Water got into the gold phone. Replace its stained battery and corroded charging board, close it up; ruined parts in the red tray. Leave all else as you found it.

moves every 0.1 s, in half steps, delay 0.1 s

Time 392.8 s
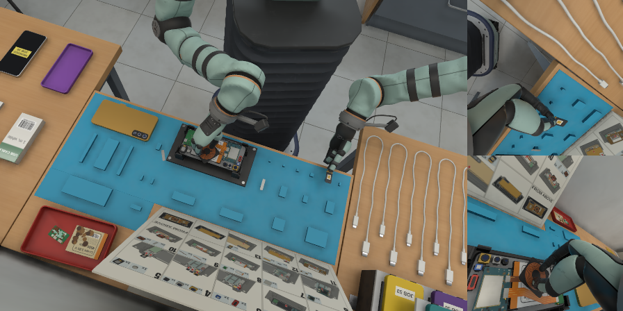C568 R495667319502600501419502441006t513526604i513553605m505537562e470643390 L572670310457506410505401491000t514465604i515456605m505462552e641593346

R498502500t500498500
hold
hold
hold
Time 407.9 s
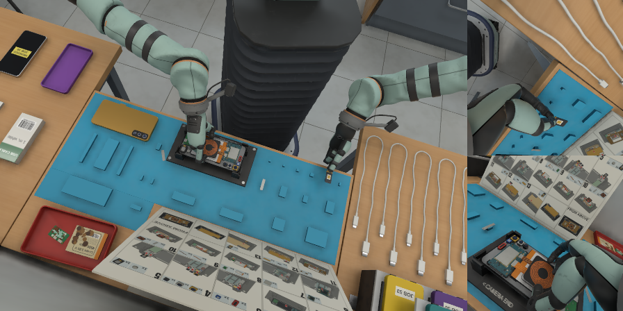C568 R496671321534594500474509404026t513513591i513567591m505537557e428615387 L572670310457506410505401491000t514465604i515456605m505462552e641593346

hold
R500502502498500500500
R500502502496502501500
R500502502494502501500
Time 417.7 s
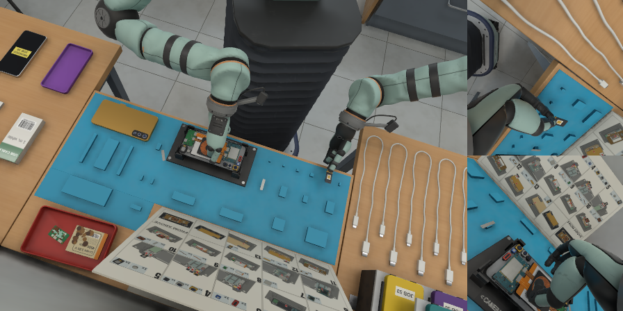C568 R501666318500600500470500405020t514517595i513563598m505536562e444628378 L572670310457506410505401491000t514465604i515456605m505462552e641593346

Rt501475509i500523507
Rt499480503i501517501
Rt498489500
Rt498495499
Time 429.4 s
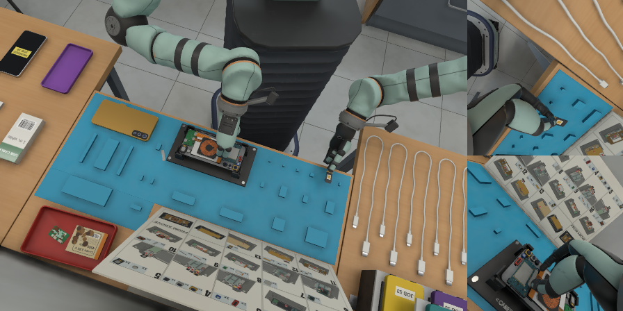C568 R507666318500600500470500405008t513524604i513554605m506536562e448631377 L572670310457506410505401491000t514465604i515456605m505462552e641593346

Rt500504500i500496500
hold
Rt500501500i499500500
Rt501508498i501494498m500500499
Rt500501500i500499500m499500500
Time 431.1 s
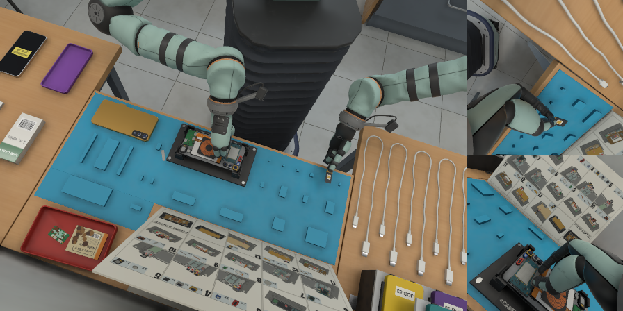C568 R506667318515599496473501404001t513529604i514550605m505536562e440626380 L572670310457506410505401491000t514465604i515456605m505462552e641593346

R500498502500504500500
R500498502500506500500
R500500502500506500500i499501500
hold
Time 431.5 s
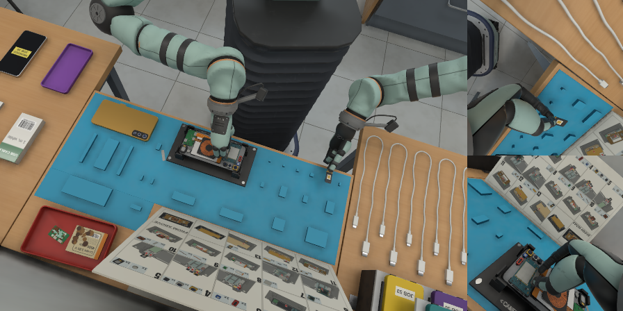C568 R506667318515599496470501405001t512529604i514550605m505536562e442627380 L572670310457506410505401491000t514465604i515456605m505462552e641593346

Rt500499501
hold
hold
Rt500499500
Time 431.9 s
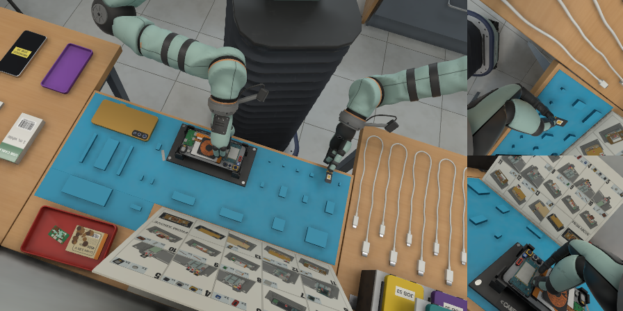C568 R506667318515599496469501405001t513529605i513550605m505536562e442627380 L572670310457506410505401491000t514465604i515456605m505462552e641593346

hold
R500500502500498500500
hold
R502500502500496500500e494492493
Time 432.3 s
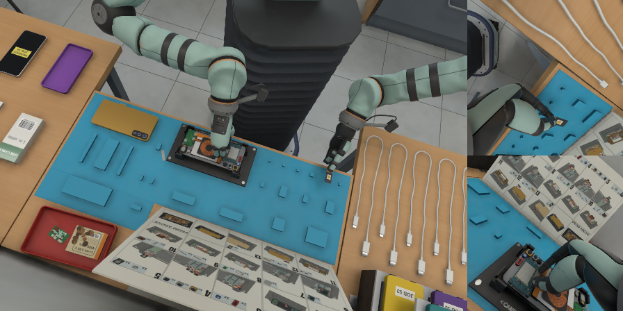C568 R506667318515599496470501405001t513529605i513550605m505536562e442627380 L572670310457506410505401491000t514465604i515456605m505462552e641593346

hold
R500504502
R500506502i499502500
R500510502t500499500
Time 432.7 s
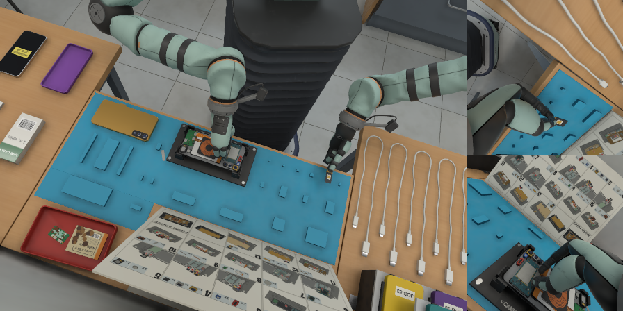C568 R506667318515599496471501404001t513529604i513550605m505536562e441626380 L572670310457506410505401491000t514465604i515456605m505462552e641593346

R500512502
R500514502
R500516502
Rt501502500i500499500
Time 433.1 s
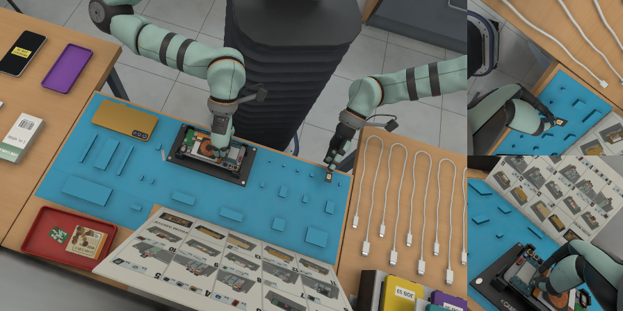C568 R506668318516599496471500404002t512529604i513550605m505536562e441626380 L572670310457506410505401491000t514465604i515456605m505462552e641593346

R500514502t501507498i501494498m500500498
R500506502t502512496i502489496m500500497
R500494502t502513496
R500484498m500500497
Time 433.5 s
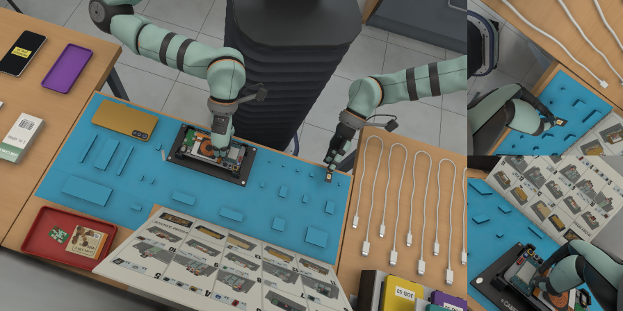C568 R506668319515599496471501404000t513533603i514543603m506536560e441626380 L572670310457506410505401491000t514465604i515456605m505462552e641593346

R500476500498498500500t501506498m500500497
R501482504t499493502i498507503m500500502
Ri499507503m500500504
R501496504
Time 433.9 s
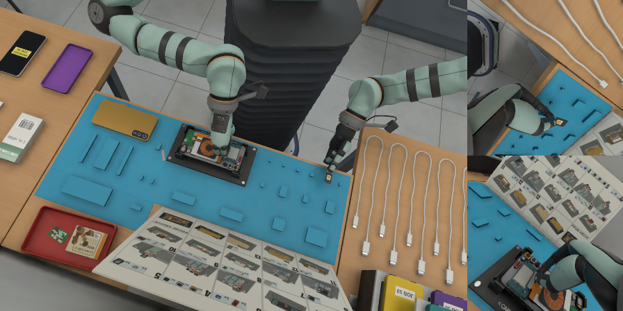C568 R506665318515599496472500404000t513533603i514546604m506536559e441626380 L572670310457506410505401491000t514465604i515456605m505462552e641593346

hold
R498498500t500497500i499503500
R482496500500494502500t500493500i499506500
R462494503500486502500e451456501
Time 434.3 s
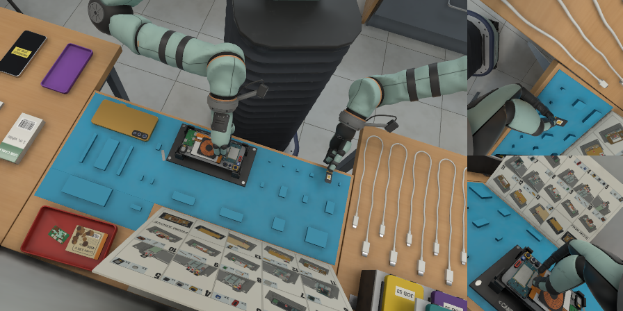C568 R506665318515599496473500404004t512528604i513551606m506537562e439624380 L572670310457506410505401491000t514465604i515456605m505462552e641593346

R437494502500476502500i500504500e428426506
R418494500500470502500e417402515
R408494500500466502500
R402492502501464504500
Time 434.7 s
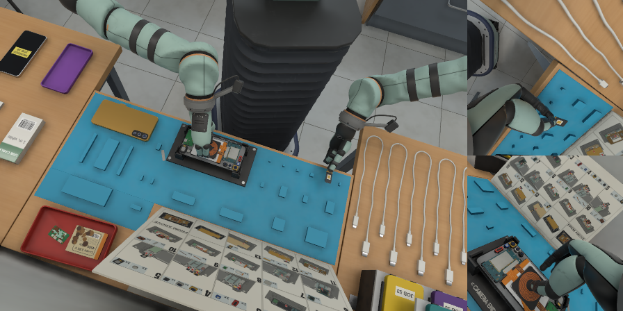C568 R491664318514599499492500400011t512522604i513556606m506537562e422605383 L572670310457506410505401491000t514465604i515456605m505462552e641593346

R406492503501464504500
R416498500500468502500
R436514500498476502500
R459532501500486502500
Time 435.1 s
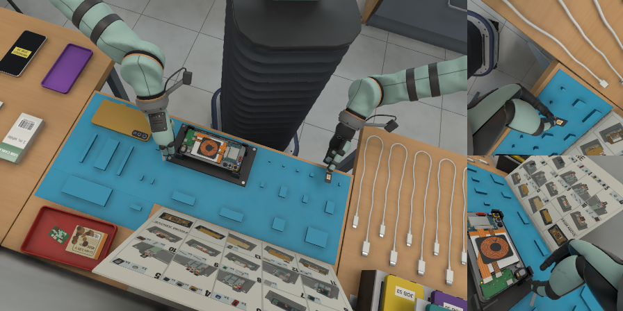C568 R471664318510599502517500401012t512522604i513556606m506537562e415585386 L571670310457506410505401491000t514465604i515456605m505462552e641593346

R478540503500494500500
R492538502
R500522502
R503504503
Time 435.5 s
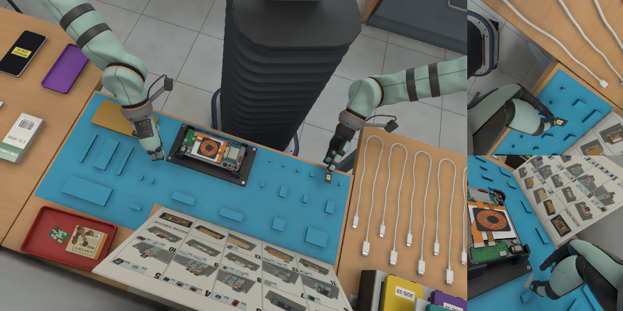C568 R466673318510599503522500402012t512522604i513556606m506537562e416589387 L571670310457506410505401491000t514465604i515456605m505462552e641593346

hold
hold
hold
hold
R500502500500500498500t500502500i500497500
